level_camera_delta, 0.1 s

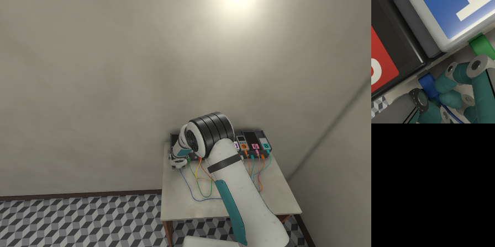R -42 888 600, -4 90 43, 4 43 -90, 23, tips 0 28 100, 15 -4 133, 9 12 133, -9 12 133, -14 -3 133. Base. Camera 922, 0 69 73, 100 0 0

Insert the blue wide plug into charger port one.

R499498505504500500485t500500500i495501497m498497498r502498499l505500497 B500500500
